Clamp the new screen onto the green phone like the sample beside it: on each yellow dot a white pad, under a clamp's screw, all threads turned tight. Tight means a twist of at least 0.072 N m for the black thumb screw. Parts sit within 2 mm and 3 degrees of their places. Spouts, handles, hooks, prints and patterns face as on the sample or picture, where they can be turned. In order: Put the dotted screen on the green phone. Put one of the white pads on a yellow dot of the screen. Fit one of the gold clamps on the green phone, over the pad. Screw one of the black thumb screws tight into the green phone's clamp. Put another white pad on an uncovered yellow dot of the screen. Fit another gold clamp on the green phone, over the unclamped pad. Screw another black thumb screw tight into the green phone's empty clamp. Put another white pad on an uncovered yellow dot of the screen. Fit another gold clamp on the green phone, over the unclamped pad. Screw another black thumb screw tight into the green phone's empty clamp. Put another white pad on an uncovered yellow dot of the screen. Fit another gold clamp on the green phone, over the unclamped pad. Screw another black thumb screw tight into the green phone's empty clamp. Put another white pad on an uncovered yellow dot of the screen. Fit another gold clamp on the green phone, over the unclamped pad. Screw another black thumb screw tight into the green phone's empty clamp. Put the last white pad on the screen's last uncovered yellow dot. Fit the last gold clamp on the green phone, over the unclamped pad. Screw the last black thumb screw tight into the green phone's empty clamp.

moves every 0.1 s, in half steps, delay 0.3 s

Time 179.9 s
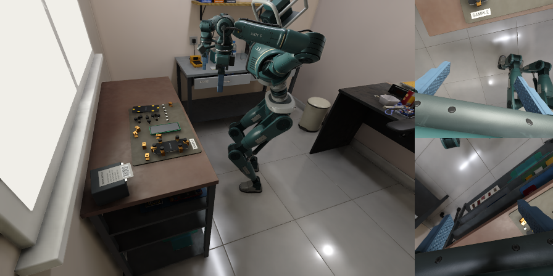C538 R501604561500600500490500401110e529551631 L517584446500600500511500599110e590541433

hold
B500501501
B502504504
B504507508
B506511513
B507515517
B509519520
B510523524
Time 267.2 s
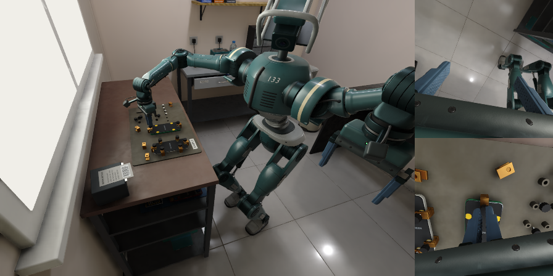C538 R432649463503600503431500572008e467582525 L582584322500600500446500584110e647541357

R498500499497376497500
R500502500496376499500
R500500500496376499500
R500500500497376497500
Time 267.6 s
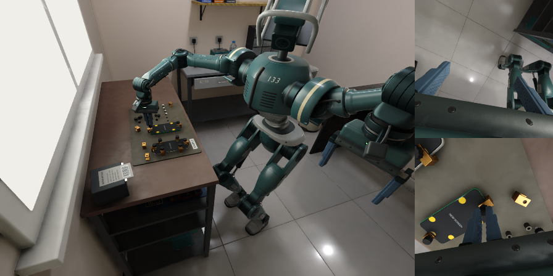C538 R432649463503600502401503490008e467582525 L582584322500600500446500584110e647541357

R500500500497378497500e500496500
R500500500496378499500
R500498500496376499500
R500500500498380499500
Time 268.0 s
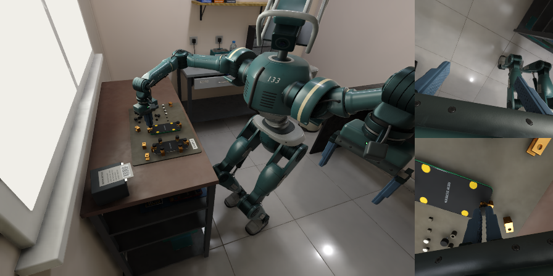C538 R432649463503600502446504416008e467583525 L582584322500600500446500584110e647541357

R500500500498392499500
R500502500497412497500
R500512503498448499500
R502520504500486500500
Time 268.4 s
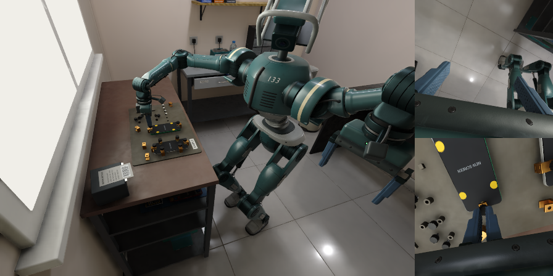C538 R432649463503600502531501405008e467583525 L582584322500600500446500584110e647541357

R503522505502528501500e500498503
R503528505503564500500
R505530507504596498500
R503530505504616498500
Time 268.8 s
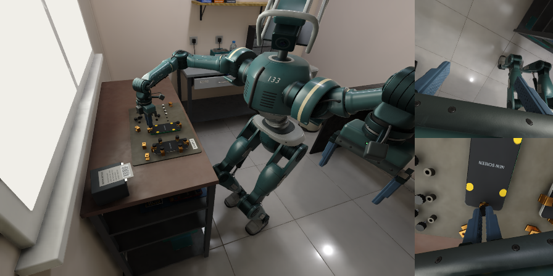C538 R432650463503600502567499425008e467584525 L582584322500600500446500584110e647541357

R503530505504624498500
R503530505504624498500
R503530505505624497500
R503530505505626497500e500506497
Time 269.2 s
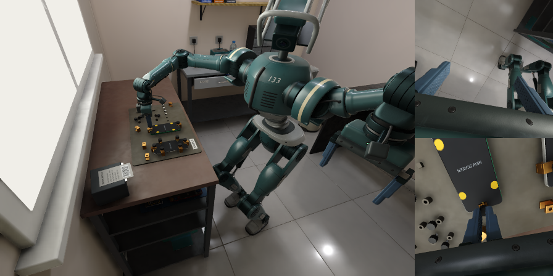C538 R432650463502600501511501401008e468583526 L583584322500600500446500584110e647541357

R503530505506626499500e498500496
R503530505506626499500
R503530505504624498500
R502530504505626497500
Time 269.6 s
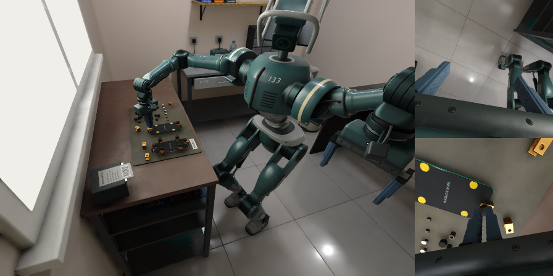C538 R432650463502600501430502429008e468583526 L583584322500600500446500584110e647541357

R502530504505626497500
R501530506506624499500
R501530506506626499500
R501530506504626498500e498502496
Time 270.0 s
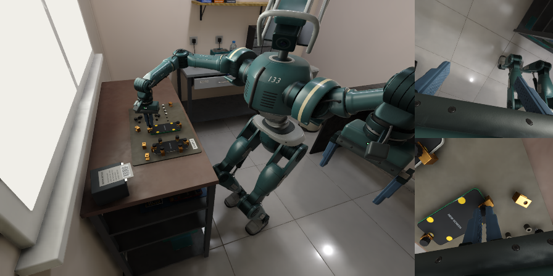C538 R432650463502600501401502511008e468583526 L583584322500600500446500584110e647541357

R501530506504624498500
R501530506506626499500
R502530507507626498500
R502530507505624497500
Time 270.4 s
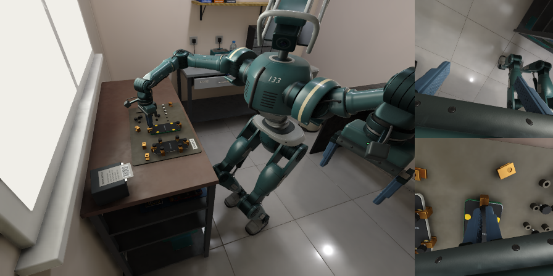C538 R432650463502600501446500584008e468583526 L583584322500600500446500584110e647541357

R502530507504624498500
R502530507506626499500
R502530507507626498500
R502530507507624498500e500502497
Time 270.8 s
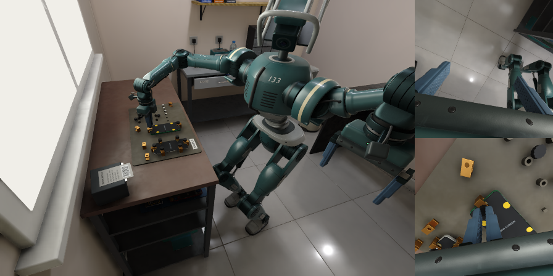C538 R432650463502600501532498595008e468583526 L583584322500600500446500584110e647541357

R502530507505608497500
R502526507505586497500
R502512504505552497500
R502498501
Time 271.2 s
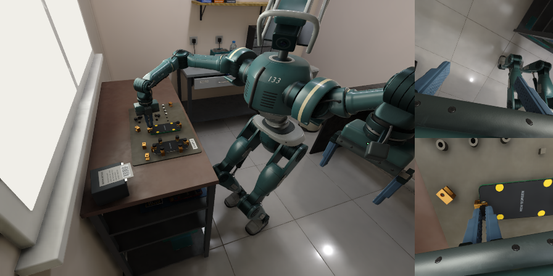C538 R432650463502600501594498534008e468583526 L583584322500600500446500584110e647541357

R500496500
R500496500
hold
hold
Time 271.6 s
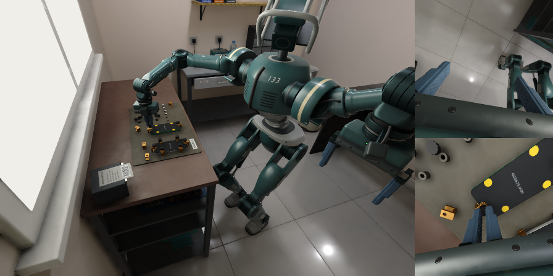C538 R432650463503600503600497495008e467582525 L582584322500600500446500584110e647541357

R500500500498470499500
R498500499498434499500
R500500500497404497500
R500500500496386499500
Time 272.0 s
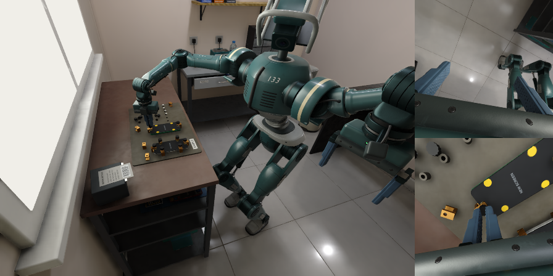C538 R432649463503600503600497494008e467582525 L582584322500600500446500584110e647541357

R500500500496380499500e498498499
R500500500497378497500
R500500500497378497500
R500502500496378499500
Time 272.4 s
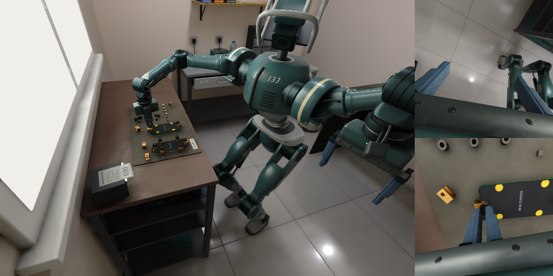C538 R432649463503600503583496555008e467583525 L582584322500600500446500584110e647541357

R500502500496378499500e500496503
R500500500497378497500
R500498500497378497500
R500500500496376499500
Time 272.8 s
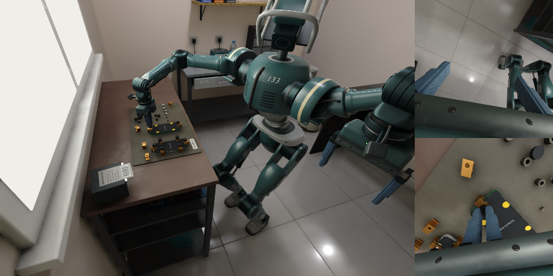C538 R432649463503600503510497599008e467583525 L582584322500600500446500584110e647541357

R500502500496378499500
R500502500497378497500
R500500500497378497500e500498500
R500500500496376499500
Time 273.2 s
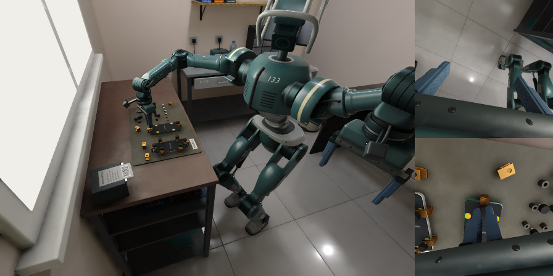C538 R432649463503600503428500570008e467583525 L582584322500600500446500584110e647541357

R500500500496378499500
R500500500497378497500
R500500500497378497500e500496500
R500500500497378497500
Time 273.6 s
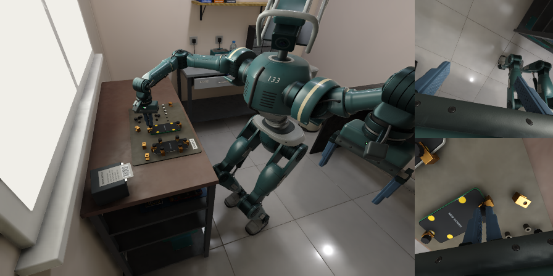C538 R432649463503600502401503487008e467583525 L582584322500600500446500584110e647541357

R500500500496378499500
R500500500496376499500
R500500500497378497500
R500502500497380497500
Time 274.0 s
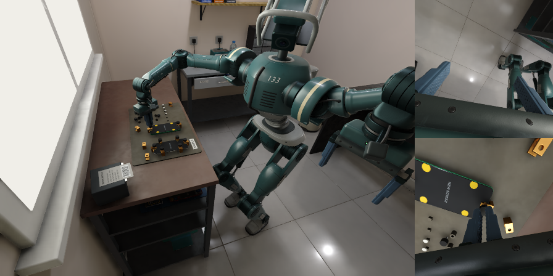C538 R432649463503600502447504415008e467583525 L582584322500600500446500584110e647541357

R500502500498396499500e500494500
R499502502497416500500
R502510501498450499500
R502520504500486500500
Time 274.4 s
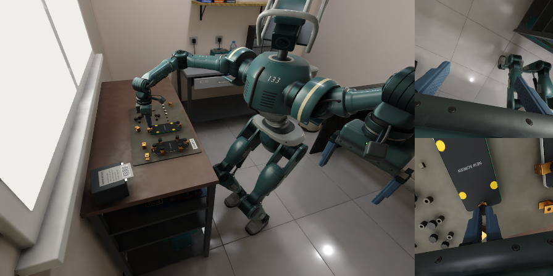C538 R432649463504600502533501406008e467584525 L582584322500600500446500584110e647541357

R502522504502530501500
R503528505503566500500
R503528505504596498500
R503530505504614498500
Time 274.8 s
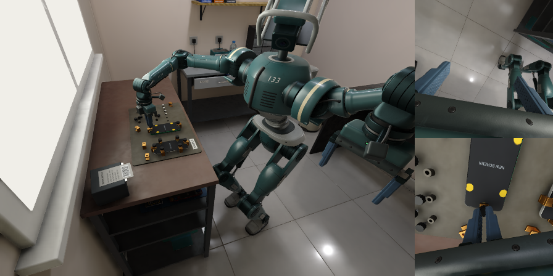C538 R432650463503600502567500426008e467583526 L582584322500600500446500584110e647541357

R503530505504622498500
R503530505504624498500e500504500
R503530505505626497500
R503530505505626497500
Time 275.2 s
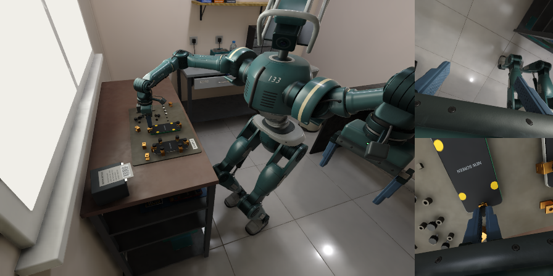C538 R432650463502600501511501401008e468584526 L583584322500600500446500584110e647541357

R503530505506626499500
R503530505506624499500
R503530505505624497500
R503530505505626497500
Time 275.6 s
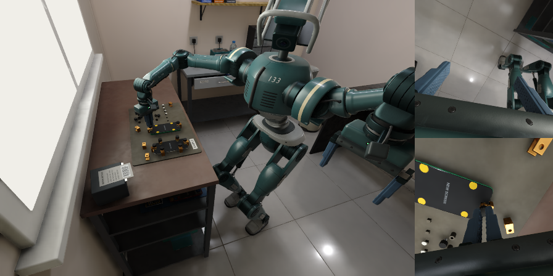C538 R432650463502600501429502430008e468583526 L583584322500600500446500584110e647541357

R503530505505626497500e500504497
R503530505504626498500e498502496
R503530505504626498500
R503530505505624497500
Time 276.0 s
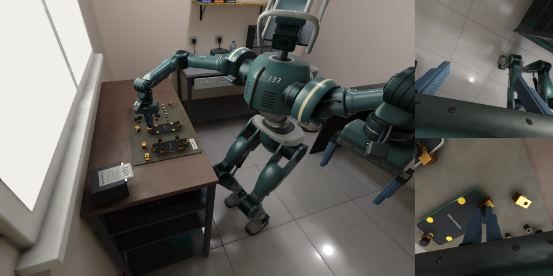C538 R432650463502600501401501511008e468584526 L583584322500600500446500584110e647541357

R503530505505626497500
R503530505507626498500
R503530505507626498500
R503530505504624498500e498504496
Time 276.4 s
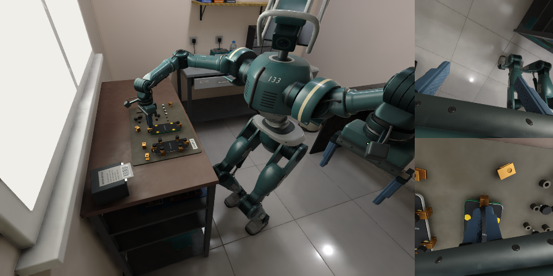C538 R432650463502600501446500584008e468584526 L583584322500600500446500584110e647541357

R503530505504624498500
R503530505507624498500
R503530505507626498500
R503530505505622497500
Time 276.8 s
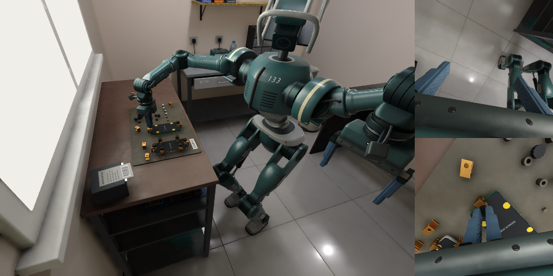C538 R432650463502600501533498594008e468584526 L583584322500600500446500584110e647541357

R503530505504608498500
R503526505505588497500
R500512503504552495500
R500498500503522497500
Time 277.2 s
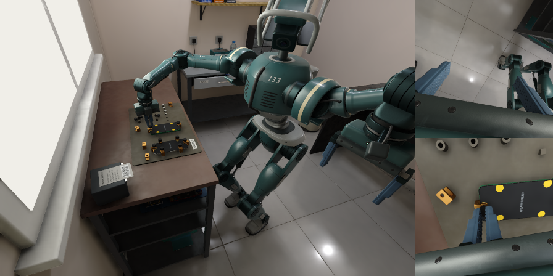C538 R432650463502600501594498534008e468584526 L583584322500600500446500584110e647541357

R498496499
R500496497
hold
hold
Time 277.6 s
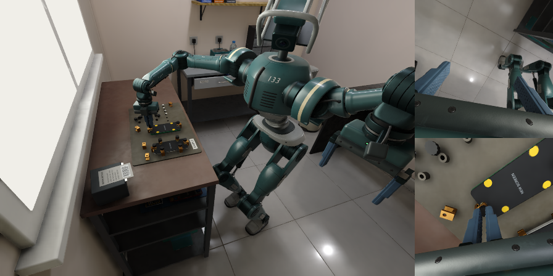C538 R432650463503600502600497494008e468584526 L582584322500600500446500584110e647541357

R499500502498468499500e498490499
R499500502498432499500
R500498500498404499500
R501500498497388497500
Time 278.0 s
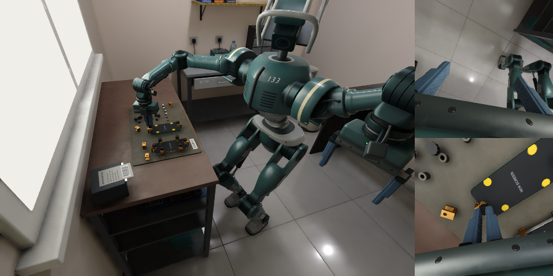C538 R432650463503600502600497493008e467584525 L582584322500600500446500584110e647541357

R500502500497378497500
R500502500496376499500
R500500500496376499500
R500500500496378499500
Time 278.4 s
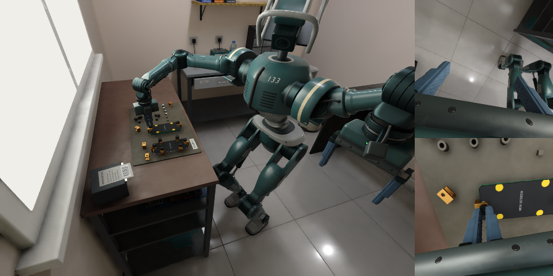C538 R432649463504600503584496554008e467583525 L582584322500600500446500584110e647541357

R500500500498378499500e500494500
R500502500498376499500
R500500500496376499500
R499500502496378499500
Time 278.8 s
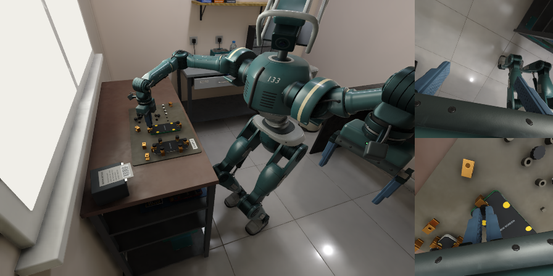C538 R432649463503600502510497599008e467584525 L582584322500600500446500584110e647541357

R499500502497378497500
R500500500497378497500
R501502498497378497500e500496500
R500502500496376499500
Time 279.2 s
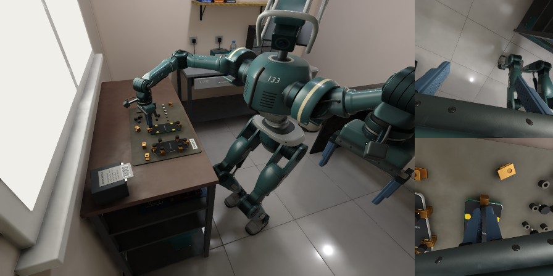C538 R432649463502600502428500570008e467583526 L582584322500600500446500584110e647541357

R500500500496378499500
R500500500497378497500
R500500500497378497500
R500500500497376497500
